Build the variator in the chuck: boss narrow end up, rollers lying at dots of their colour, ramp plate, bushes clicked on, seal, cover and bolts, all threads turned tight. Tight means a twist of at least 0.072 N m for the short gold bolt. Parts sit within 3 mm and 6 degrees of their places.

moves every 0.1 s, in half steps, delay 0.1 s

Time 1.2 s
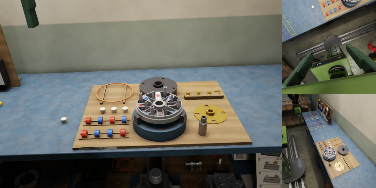C531 R435528364500600500599500488104e425376291

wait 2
R500498500e500506490
Re497514480
Re497522473
Re495528469
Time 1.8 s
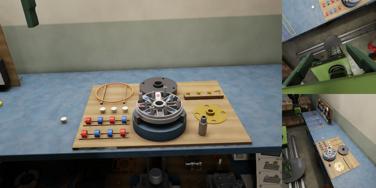C531 R435528364500600500599500488104e425377289

Re496532465
Re495536462
Re495540462
Re495542462
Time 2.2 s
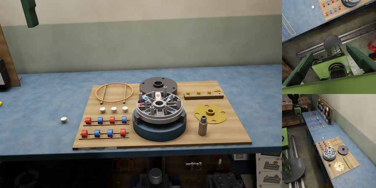C531 R435528364500600500599500488104e424384282

Re495542462
Re494542467
Re497538470
Re497534476
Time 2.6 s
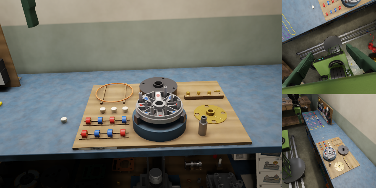C531 R435528364500600500599500488104e423395273

R500502500e497528480
Re498524486
hold
hold
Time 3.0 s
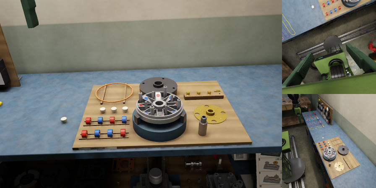C531 R435528364500600500599500488104e423399270

hold
hold
hold
Re501506496
Re499514492
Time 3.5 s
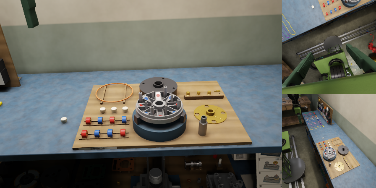C531 R435528364500600500599500488104e423399270

R500498500e498520486
Re498522486
R500502500e498520489
Re499512494
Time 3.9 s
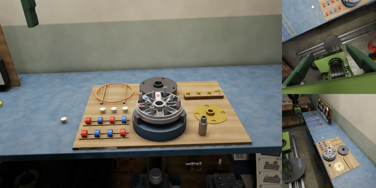C531 R435528364500600500599500488104e422403267

hold
hold
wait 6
B500501500
B500508500
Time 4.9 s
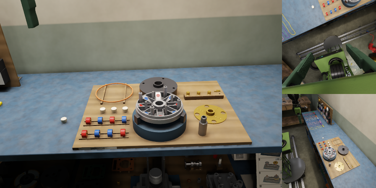C531 R435528364500600500599500488104e422405266

B500520500
B500534500
B500546500
B500554500
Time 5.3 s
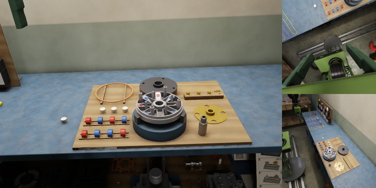C531 R428528364500600500599500488104e414405266

B500557500
B500557500
B500553500
B499546500
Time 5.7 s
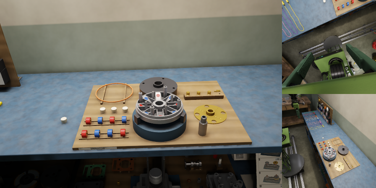C531 R404528364500600500599500488104e391405266

B499535500
B501522500
B501509499
B499501493
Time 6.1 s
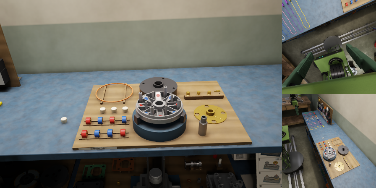C531 R387528364500600500599500488104e375405266

B499498480
B500499466
B501500453
B500501442
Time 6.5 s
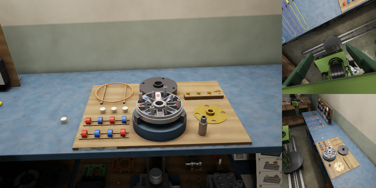C531 R393528363500600500598500482104e375405266

B499501434
B500501428
B501500425
B500500425
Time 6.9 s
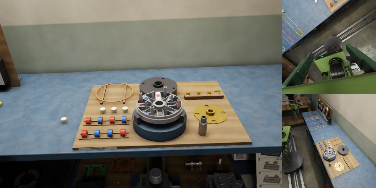C531 R411528358500600500593500464104e374405267

B500500429
B500500435
B500500443
B500500454
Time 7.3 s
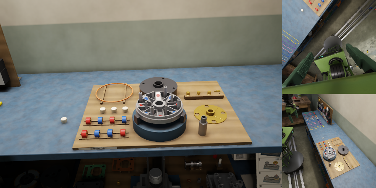C531 R430528349500600500583500445104e375405267

B500500467
B500500481
hold
hold
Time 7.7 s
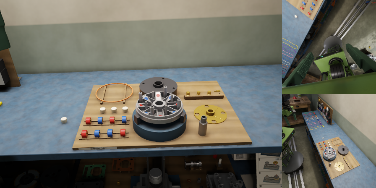C531 R438528342500600500577500436104e375405267

hold
hold
hold
R511506508500494500500
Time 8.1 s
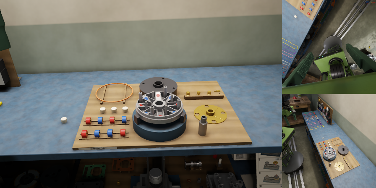C531 R438528342500600500577500436104e375405267

R527512517500488500500
R553524533500478500500
R570534543500468500500
R582540554500462500500
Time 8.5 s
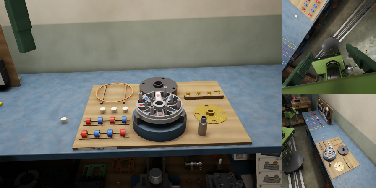C531 R448533349500600500586500449104e384404279

R585540556500462500500
R586540555500462500500
R588540556501460498500
R588540556501460498500
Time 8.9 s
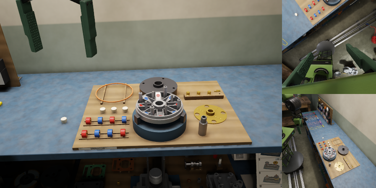C531 R464541359499600499596501473104e399405293

R586540555501462498500
R586540555501462498500
R586540555501460498500
R586538555501460498500
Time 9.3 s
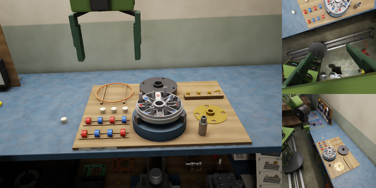C531 R483549371500600500600500502104e417410309

R587540557500462500500
R587540557500462500500
R588540556501460498500
R586540555501460498500
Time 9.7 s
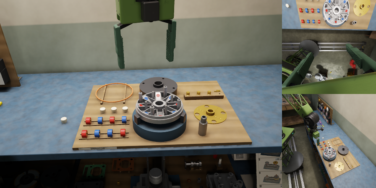C531 R502558383499600499595501531104e435418324

R586540555501462498500
R585540556501462498500
R586540555501460498500
R586540555501460498500
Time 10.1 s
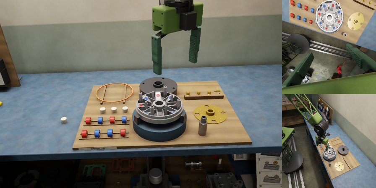C531 R520566395500600500582500557104e451428336

R586540555500462500500
R578536549500466500500
R567532543501470498500
R547522531501478498500
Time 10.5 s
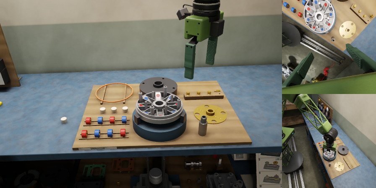C531 R538575406499600499563501577104e466440346

R529512518501486498500
R513504509
hold
hold
